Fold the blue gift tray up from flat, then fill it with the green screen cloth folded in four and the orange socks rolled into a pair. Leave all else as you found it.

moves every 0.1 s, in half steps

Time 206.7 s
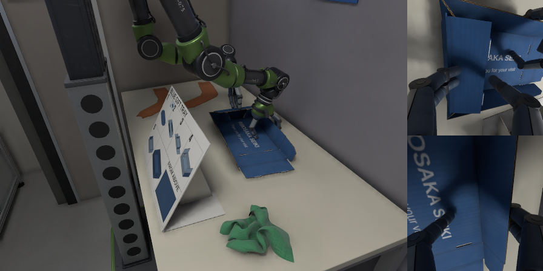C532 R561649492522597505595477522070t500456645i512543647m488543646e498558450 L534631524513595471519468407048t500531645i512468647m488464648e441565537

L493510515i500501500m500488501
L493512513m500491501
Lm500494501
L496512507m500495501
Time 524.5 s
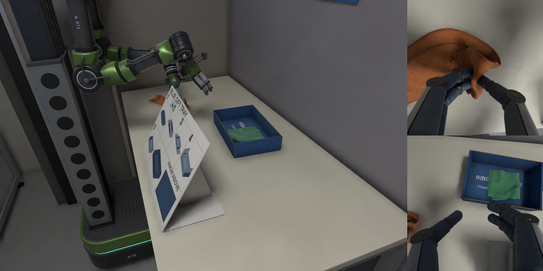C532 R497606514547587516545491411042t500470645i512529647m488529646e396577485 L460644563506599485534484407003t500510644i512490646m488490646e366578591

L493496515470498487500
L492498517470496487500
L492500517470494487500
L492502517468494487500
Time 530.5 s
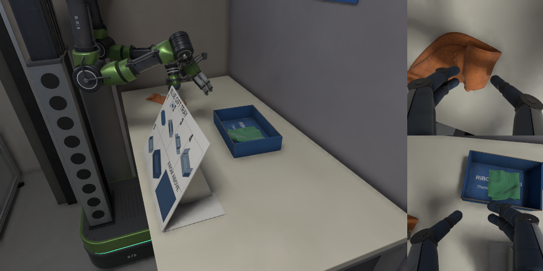C532 R497606514547587516545491411042t500470645i512529647m488529646e396577485 L458643569492597521534522409053t500535645i512466647m488465647e372578590

L500522482502512500500
L499524485498512500500
L498526489495508497500
L499526496491504496500
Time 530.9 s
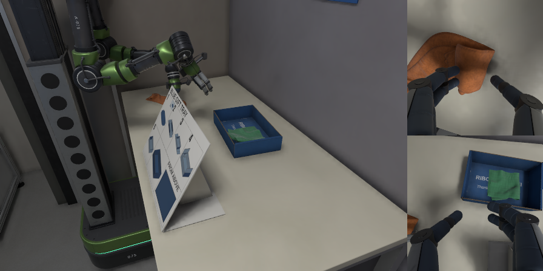C532 R497606514547587516545491411042t500470645i512529647m488529646e396577485 L458647567493597521528522407053t500535645i512466647m488465647e374578590

L498522500491500496500
L498516500491500496500
hold
hold
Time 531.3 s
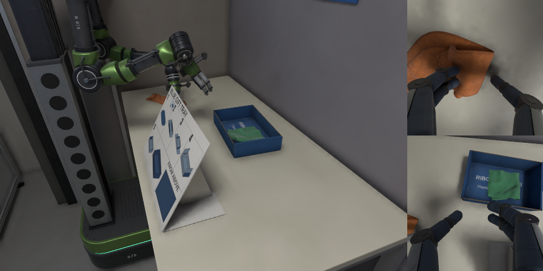C532 R497606514547587516545491411042t500470645i512529647m488529646e396577485 L458650566495598517528517406053t500535645i512466647m488465647e373578590

hold
hold
Lm500501499
L498500502t500492500i500509499m500509499
L497500503504500501500t500488500i500513500m500512500
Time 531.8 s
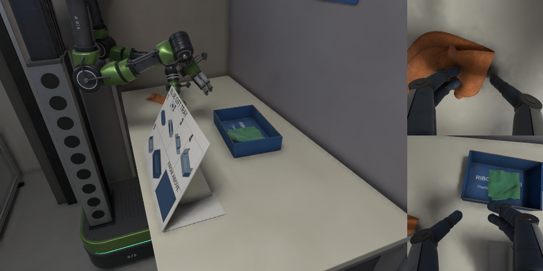C532 R497606514547587516545491411042t500470645i512529647m488529646e396577485 L458650566496599516528517405050t500534645i512467647m488467646e372578590

L496500507505500503500t500488500i500512500m500512500
L496500507505500503500t500488500i500512500m500511500
L496500507505500503500t500495500i500504500m500505500
L496500507508500502500t500494498i500506498m500505499
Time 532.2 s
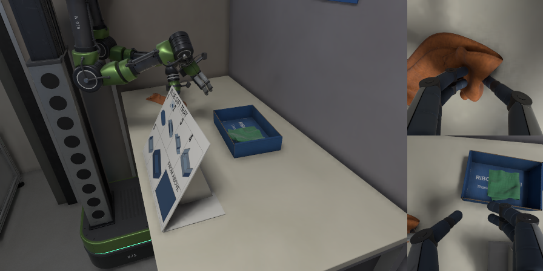C532 R497606514547587516545491411042t500470645i512529647m488529646e396577485 L458650567494598519528520406023t500520645i512480647m488480647e373578590

L496500507508500502500t500489496i500510497m500509497
L496500507510500502500t500485494i500513496m500512496
L496500507510500502500t500489496i500510497
L494500507512500503500t500492497i500508498m500508498
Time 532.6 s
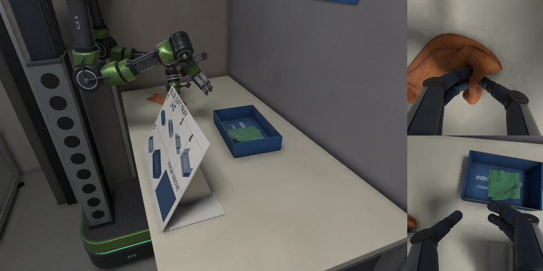C532 R497606514547587516545491411042t500470645i512529647m488529646e396577485 L458650569493597524527525407007t500511642i512488645m488487644e374578590

L494500507512500503500
L496500507512500503500
L496500507509500504500t500493498i500507498m500507498
L496498507507500504500t500492498
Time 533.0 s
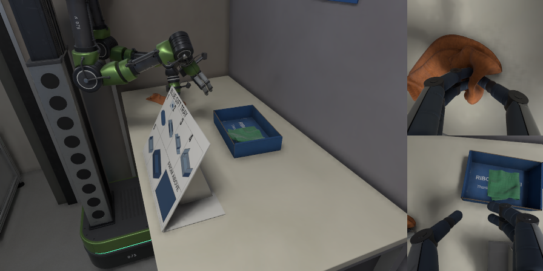C532 R497606514547587516545491411042t500470645i512529647m488529646e396577485 L457650570491595530527531409006t500511642i512488645m488488645e375578590

L496498507500500500500i500508497
L496496507491500496500
L497496505485500495500t500494498i500507498m500507498
Lt500495498i500506498m500506498
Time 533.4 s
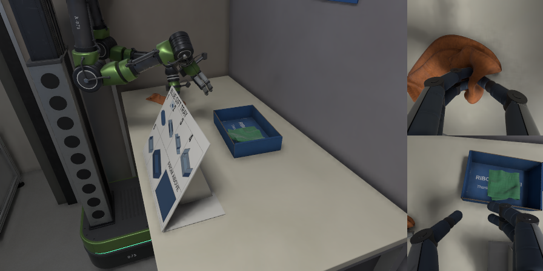C532 R497606514547587516545491411042t500470645i512529647m488529646e396577485 L457650571492596526527527408006t500510643i512488646m488487645e373578590

Lt500496499m500505499
Lt500497499i500505498m500504499
Lt500498500i500504499m500503499
Lt500498500i500503499
Lt500499500i500502499m500502499
Lt500499500i500502500m500501500
Lt500500501i500501500
Lt500501500m500500501
Li500501500m500501500
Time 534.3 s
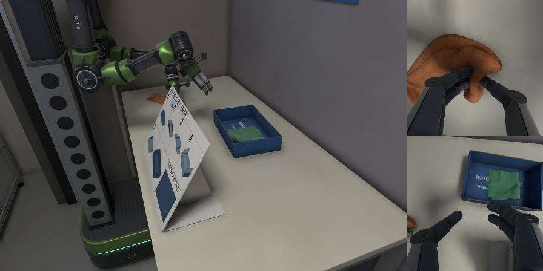C532 R497606514547587516545491411042t500470645i512529647m488529646e396577485 L457650571493597524527525407010t500513645i512488646m488486647e373578590

hold
Lm500501500
L498498502496500499500t500497499i500502499m500502499
L498496502487500495500t500493498i500505498m500505498
L497494503479500493500t500489496i500509497m500509497
L497494505477500493500t500489496i500509497m500509497
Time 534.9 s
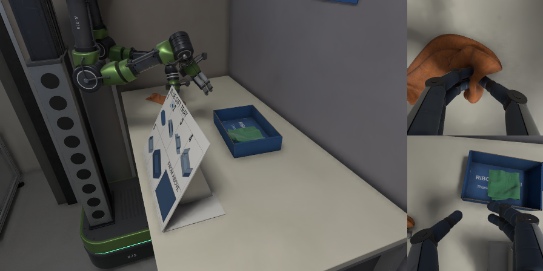C532 R497606514547587516545491411042t500470645i512529647m488529646e396577485 L457650571494598519528520406006t500511644i512489646m488488646e371578591

L497494505479500493500
hold
Lm500508497
Lt500490496
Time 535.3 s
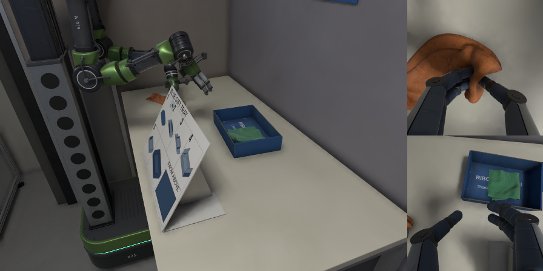C532 R497606514547587516545491411042t500470645i512529647m488529646e396577485 L457649571497599511528511405005t500511644i512489646m488489646e369578591

hold
hold
L498496498t500489495i500510496m500509496
L501492496498500500500t500488495m500510496
L506486491496500499500
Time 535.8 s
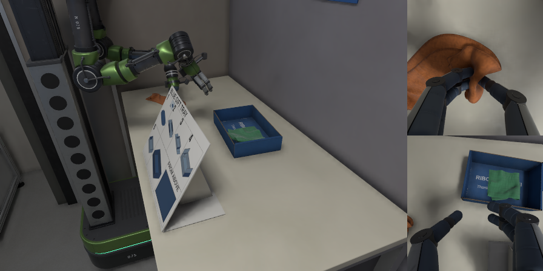C532 R497606514547587516545491411042t500470645i512529647m488529646e396577485 L457649571497599510528511405005t500511644i512489646m488489646e369578591

L514484485494500499500
L521484480495500497500
L525484477495500497500
L528486475495500497500
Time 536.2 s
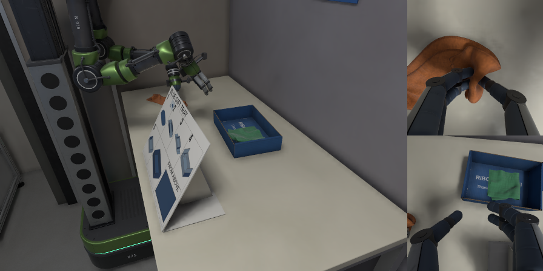C532 R497606514547587516545491411042t500470645i512529647m488529646e396577485 L460646568498600507528507404005t500511644i512489646m488489646e371578591

L528486475494500499500
L525486479490500498500
L520486484488500497500
L512486492481500494500
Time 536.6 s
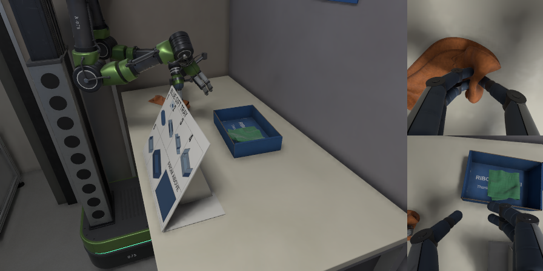C532 R497606514547587516545491411042t500470645i512529647m488529646e396577485 L464644565499600503528504404005t500511644i512489646m488489646e374578590

L506486501475500491500
L500488508472500490500
L495488513470500489500
L493490515469500491500
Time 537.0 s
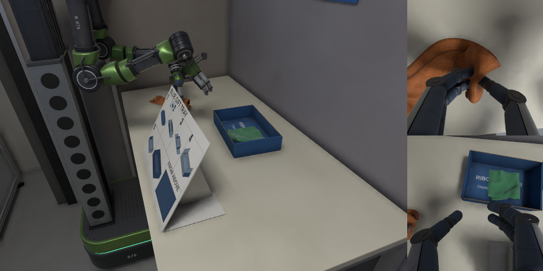C532 R497606514547587516545491411042t500470645i512529647m488529646e396577485 L465642565504599487528487405005t500511644i512490646m488489646e373578590

L492492517467498491500
L492494517468496489500i500510496
L491496521470494489500
L491498523470494489500
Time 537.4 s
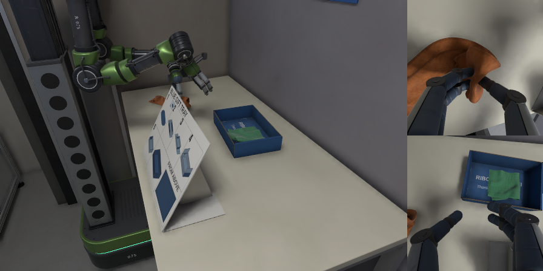C532 R497606514547587516545491411042t500470645i512529647m488529646e396577485 L464641568509595471529469409004t500511644i512490646m488489646e370578590

L489500522470492489500i500510496
L491502525470492489500
L489504524470492489500
L489506524470492489500
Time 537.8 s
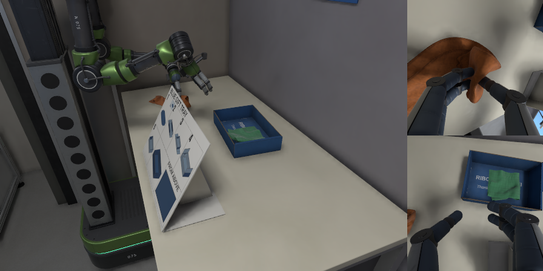C532 R497606514547587516545491411042t500470645i512529647m488529646e396577485 L463642571516588456530453417004t500511644i512490646m488489646e368578589

L489510524470490487500
L487512524470490487500
L486516526472488488500
L486516526474488488500
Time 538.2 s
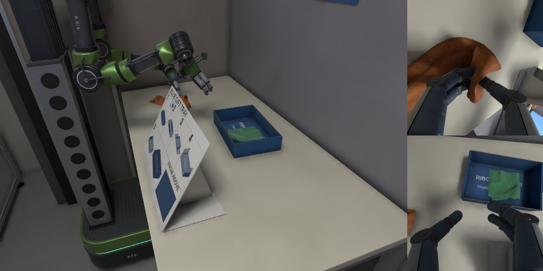C532 R497606514547587516545491411042t500470645i512529647m488529646e396577485 L461643575524579444531439427004t500511644i512490646m488490645e368578589

L486518526476488489500
L490516520481490492500
L491512514487492493500
L496508509
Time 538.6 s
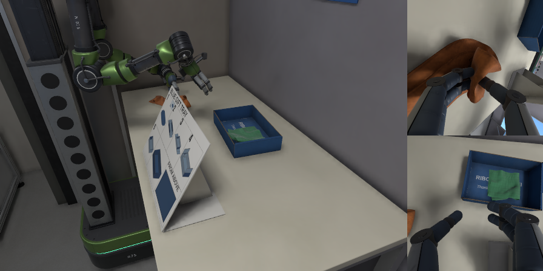C532 R497606514547587516545491411042t500470645i512529647m488529646e396577485 L460646578531572437532430436004t500511644i512490646m488490645e369578589

hold
hold
hold
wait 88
L494496499498490500500
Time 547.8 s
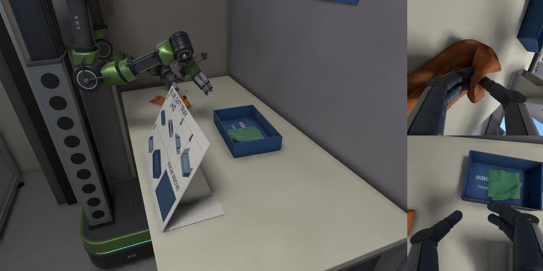C532 R497606514547587516545491411042t500470645i512529647m488529646e396577485 L460646578531571437532430436004t500511644i512490646m488490645e370578589

L490494498498482500500
L486496497500472500500
L486496497500468500500
L487498495500468500500
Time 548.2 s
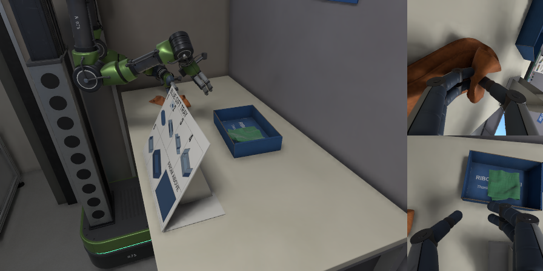C532 R497606514547587516545491411042t500470645i512529647m488529646e396577485 L459646578540571442540430441004t500511644i512490646m488490645e363577586

L489498496500472500500i500510496
hold
L494500499500490498500
hold
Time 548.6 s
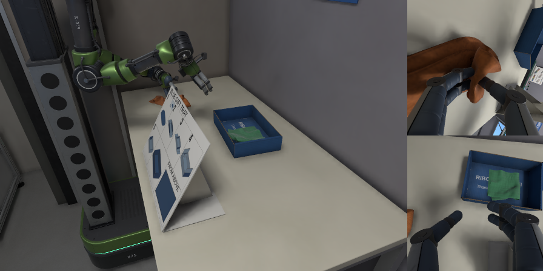C532 R497606514547587516545491411042t500470645i512529647m488529646e396577485 L458646578545571446546430445004t500511644i512491646m488490645e358576583

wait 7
Lt500489495i500509496m500508497
Lt500496498i500502499m500502499
Lt500506500i500494500m500494500
Lt500510501i500490501m500491501
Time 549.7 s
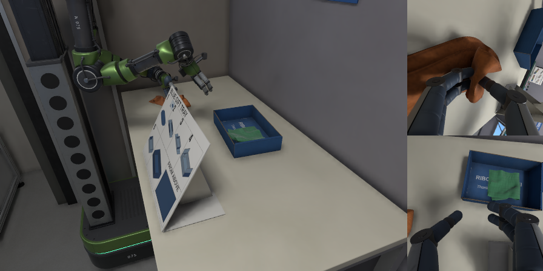C532 R497606514547587516545491411042t500470645i512529647m488529646e396577485 L458646578546571446546429446007t500512644i512489646m488488646e357576583

Lt500511501i500490501m500491501
Lt500507501
Lt500502500i500497500m500497500
Lm500499500
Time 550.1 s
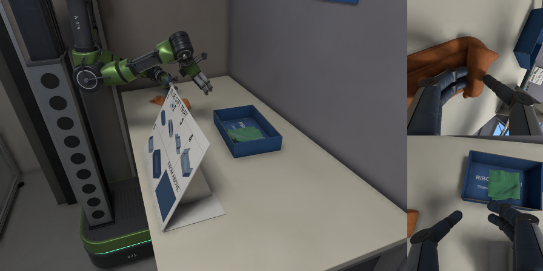C532 R497606514547587516545491411042t500470645i512529647m488529646e396577485 L458646578546571446546429446025t500522645i512480647m488480646e357576583

L500498500
L500496498
hold
L500494498
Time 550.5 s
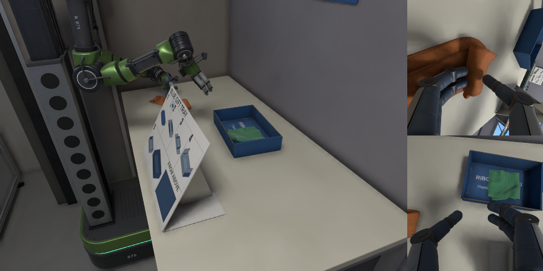C532 R497606514547587516545491411042t500470645i512529647m488529646e396577485 L458645578546571446546429446025t500521645i512480647m488480646e357576583

L500492498
L500492498502500502500
L498492502505500505500
L493496505509500508500
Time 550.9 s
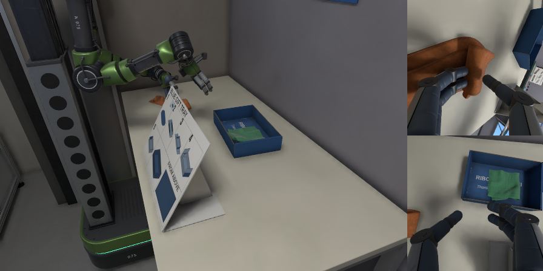C532 R497606514547587516545491411042t500470645i512529647m488529646e396577485 L458644577545572447546430445025t500521645i512480647m488480646e357576583

L490496510512500511500
L487498512515500514500
L484498515517500514500
L484498517521500517500
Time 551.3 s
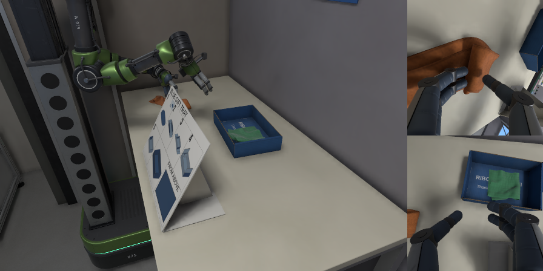C532 R497606514547587516545491411042t500470645i512529647m488529646e396577485 L457644579540578452551438440025t500521645i512480647m488480646e355576582

L484498517522500519500
L484498515526500522500
L487496512529500525500
L490494510533500528500
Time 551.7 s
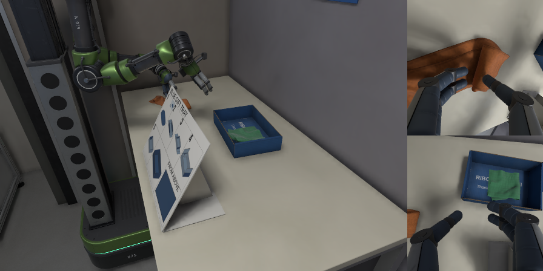C532 R497606514547587516545491411042t500470645i512529647m488529646e396577485 L454645582531588463557452433025t500521645i512480647m488480646e352575582

L492490507536500530500
L495486503538500533500
L500482498540500533500
L505478495540500533500
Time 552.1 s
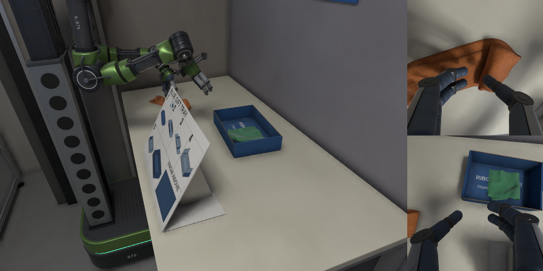C532 R497606514547587516545491411042t500470645i512529647m488529646e396577485 L453644583517596479562473426025t500521645i512480647m488480646e352575585

L508478493535498528500
L505484495524498520500
hold
hold
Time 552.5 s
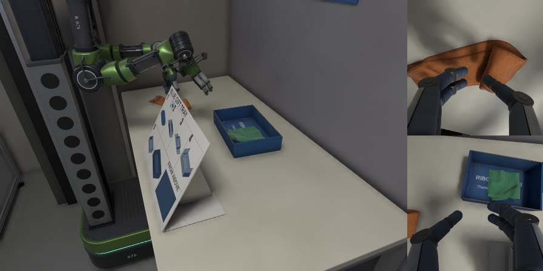C532 R497606514547587516545491411042t500470645i512529647m488529646e396577485 L454641583503600497565496424025t500521645i512480647m488480646e355576589

hold
hold
L501500496502502500500t500503500i500497500m500497500
L506500493502502502500t500507500i500493500m500493500
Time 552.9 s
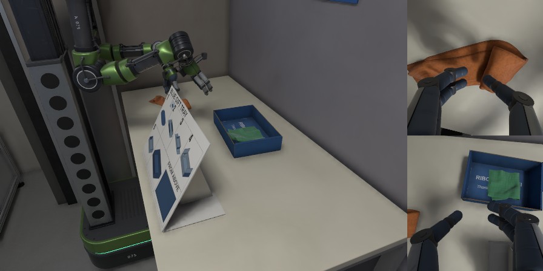C532 R497606514547587516545491411042t500470645i512529647m488529646e396577485 L454641582502600498565497424028t500523645i512478647m488478646e356576589

L514502485505506505500i500494500m500494500
L519502478509508506500
L527502471510510508500
L530502467512512509500
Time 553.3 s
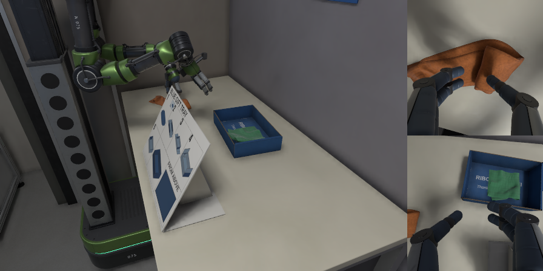C532 R497606514547587516545491411042t500470645i512529647m488529646e396577485 L457641579498600502561503421038t500528645i512473647m488473646e360577590

L530502467512512509500
L528504467512512509500
L526506467510512508500
L522510464510512508500
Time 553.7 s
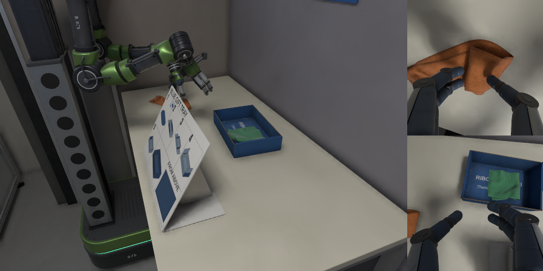C532 R497606514547587516545491411042t500470645i512529647m488529646e396577485 L461642574494599509556511418038t500528645i512473647m488473646e368578591

L518514463511514506500
L516516463511514506500
L513518466509514504500
L511522470505512503500
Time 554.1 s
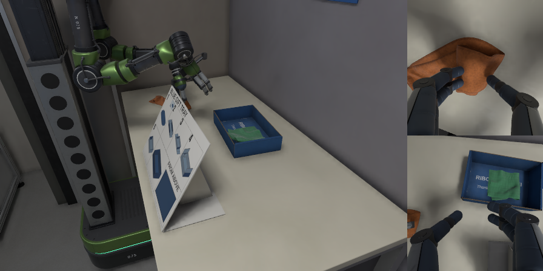C532 R497606514547587516545491411042t500470645i512529647m488529646e396577485 L464645569491598516549518415038t500528645i512473647m488473646e375578590

L507528479
L503532486498504500500
L502528492
L501522496
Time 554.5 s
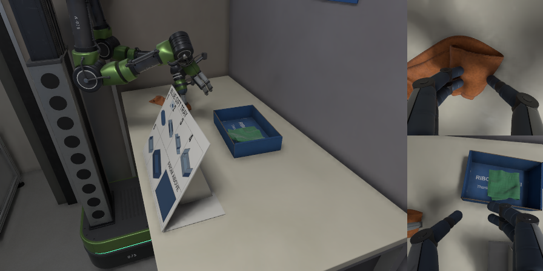C532 R497606514547587516545491411042t500470645i512529647m488529646e396577485 L465649566491598516547518413039t500528645i512472647m488473646e378578589

hold
L498508500498500500500
hold
Lt500498500i500502500m500502500
Lt500495499i500505499m500504499
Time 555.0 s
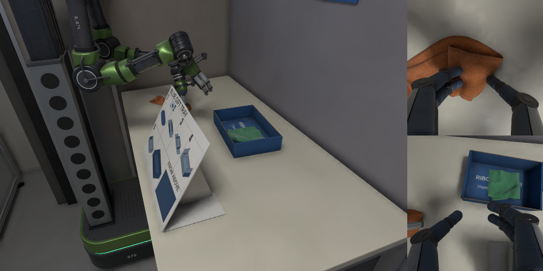C532 R497606514547587516545491411042t500470645i512529647m488529646e396577485 L465650566492598515547518413039t500527645i512471646m488472646e378578589

Lt500492498i500507499m500507499
hold
Lt500497500m500504500
Lt500500501i500503500
Lt500502501
Li500501501
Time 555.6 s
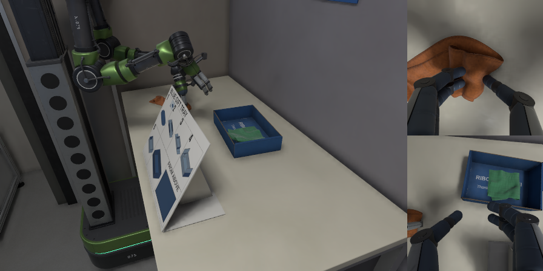C532 R497606514547587516545491411042t500470645i512529647m488529646e396577485 L465650566492598515547518413029t500522644i512476646m488476646e378578589

Lt500502501
Lm500501501
hold
Lt500501500
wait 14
L495504503505500503500t500499500m500502500
L495504505511500504500t500494499i500505499m500506499
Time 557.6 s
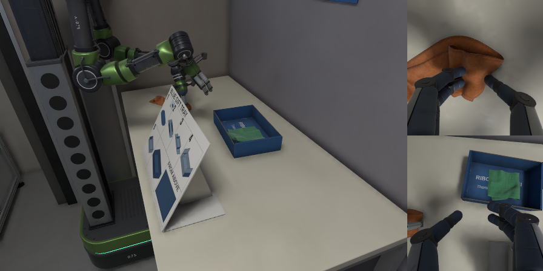C532 R497606514547587516545491411042t500470645i512529647m488529646e396577485 L465650566491598516547518413032t500524645i512476646m488475647e378578589

L494502507513500507500t500489497i500509498m500510498
L494502507513500507500t500486495i500511497m500512497
L494502507511500506500t500488496i500510498m500511497
L494502507513500507500t500492497i500508498m500510497
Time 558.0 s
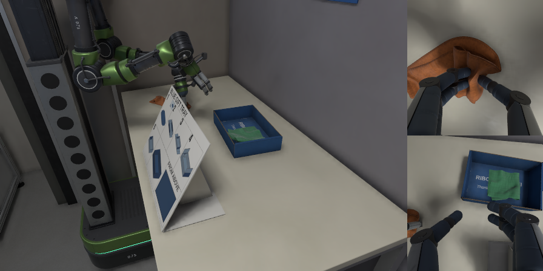C532 R497606514547587516545491411042t500470645i512529647m488529646e396577485 L465650567488597523546526415010t500511641i512485644m488484645e380578589

L492502507513500507500t500495499i500506499m500508498
L492502507513500507500t500495499i500506499
L492500507m500506499
L492500507t500495499i500505499m500507499
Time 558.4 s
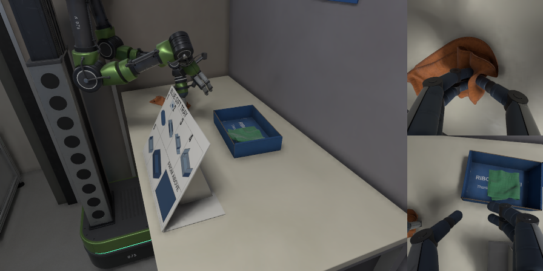C532 R497606514547587516545491411042t500470645i512529647m488529646e396577485 L464650568485594529545533417004t500509641i512489644m488488644e382577588

L494498507495500497500t500494499i500505499
L494498507487500493500t500494498i500506499m500507498
L495498505487500493500t500493498m500507498
Lt500494498
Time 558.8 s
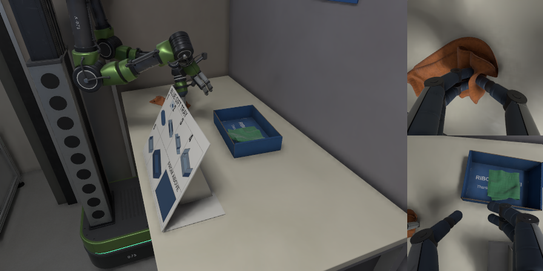C532 R497606514547587516545491411042t500470645i512529647m488529646e396577485 L464650569486596526545530416003t500509642i512489645m488489645e380578589

Lt500496499i500504499m500505499
Lt500497499i500503499m500504499
Lt500498500i500502500m500503499
Lt500500501i500501501m500502500
Lt500501501i500500501m500501500
L496500501498500500500
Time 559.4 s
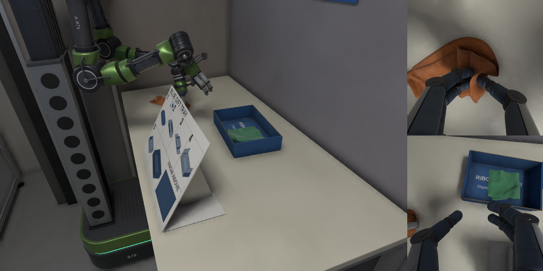C532 R497606514547587516545491411042t500470645i512529647m488529646e396577485 L464649569487596524546527415005t500511644i512489646m488489646e380578589

L496498501489500494500t500495498i500504498m500505498
L495496503480500488500t500490496i500507497m500508497
L495494503476500487500
L495494505478498487500m500508497
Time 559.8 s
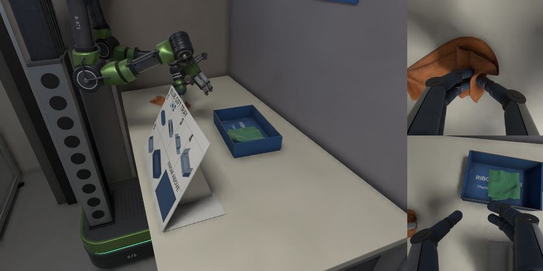C532 R497606514547587516545491411042t500470645i512529647m488529646e396577485 L464649569491598517546519413003t500509643i512490645m488489646e376578590

L497494503482500490500
hold
L498498502493500496500
hold
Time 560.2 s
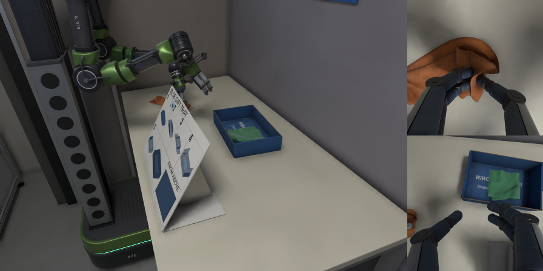C532 R497606514547587516545491411042t500470645i512529647m488529646e396577485 L464648569495600509547510412003t500509643i512490645m488490645e373578590

hold
hold
L498496502498500500500t500491496i500508497m500509497
L498492502495500497500t500490496
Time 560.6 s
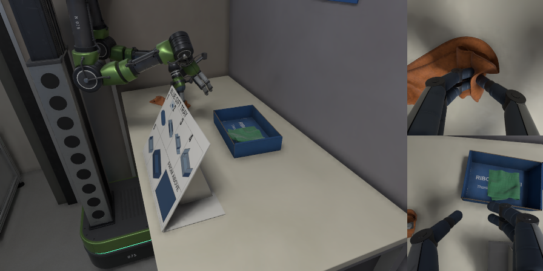C532 R497606514547587516545491411042t500470645i512529647m488529646e396577485 L464648569496600508547509412003t500509643i512490645m488490645e373578590

L495486505489500494500
L492482507484498490500m500509496
L492480510478496487500t500489495i500509497
L492482510475494484500
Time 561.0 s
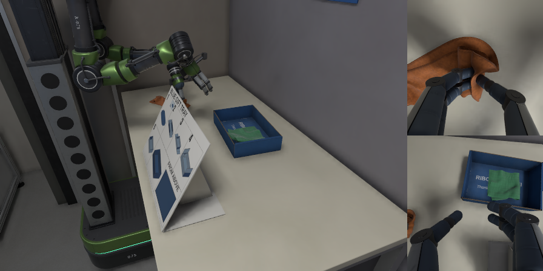C532 R497606514547587516545491411042t500470645i512529647m488529646e396577485 L463646570500600499549499413002t500509644i512490645m488490645e369578591

L491484512473494484500
L491484512473494484500m500509497
L489486514473494484500
L488488516473492482500
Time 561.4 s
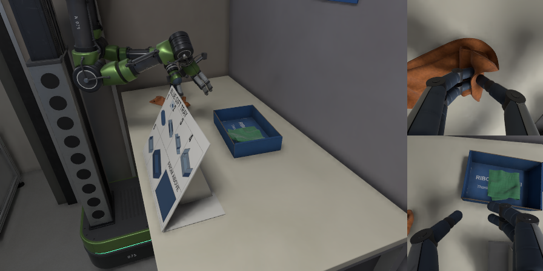C532 R497606514547587516545491411042t500470645i512529647m488529646e396577485 L462643572509598484551482416002t500509644i512490645m488491646e364577590

L486492517473492482500
L486494517473490482500
L484496519473490482500m500509496
L484498519475490482500
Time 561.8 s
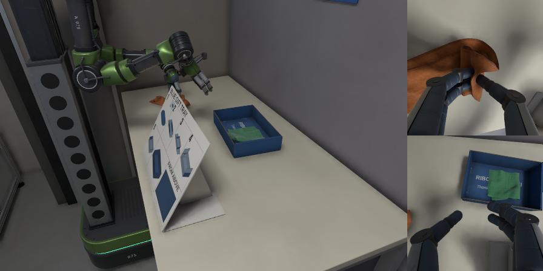C532 R497606514547587516545491411042t500470645i512529647m488529646e396577485 L460642574519594471552465422002t500509644i512491645m488491646e358577588

L482500519475490482500
L484500519475490482500
L483502521476490480500
L481506521476490480500
